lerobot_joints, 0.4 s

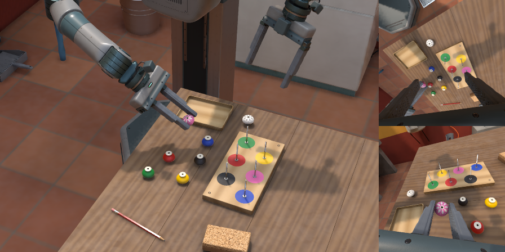R joints 88 -12 -93 62 -51 49 -29, 536 384 96, -29 72 -63, 94 9 -33, 33. L joints 123 1 84 117 71 98 55, 394 544 247, 34 -18 -92, 16 98 -13, 113. Torso joints 602. Camera 1646 1157 1250, -62 -43 -66, -57 82 0
{"right_j1.pos": 88.3, "right_j2.pos": -12.1, "right_j3.pos": -93.4, "right_j4.pos": 61.8, "right_j5.pos": -51.2, "right_j6.pos": 49.4, "right_j7.pos": -29.0, "right_grip.pos": 26, "left_j1.pos": 122.5, "left_j2.pos": 0.7, "left_j3.pos": 83.9, "left_j4.pos": 117.5, "left_j5.pos": 71.4, "left_j6.pos": 98.4, "left_j7.pos": 54.9, "left_grip.pos": 88, "t1.pos": 602.0}

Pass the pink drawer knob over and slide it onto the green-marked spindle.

{"right_j1.pos": 81.2, "right_j2.pos": -11.2, "right_j3.pos": -87.8, "right_j4.pos": 60.9, "right_j5.pos": -38.8, "right_j6.pos": 47.2, "right_j7.pos": -14.6, "right_grip.pos": 15, "left_j1.pos": 131.9, "left_j2.pos": 8.7, "left_j3.pos": 94.7, "left_j4.pos": 122.4, "left_j5.pos": 76.1, "left_j6.pos": 98.4, "left_j7.pos": 40.9, "left_grip.pos": 72, "t1.pos": 601.6}
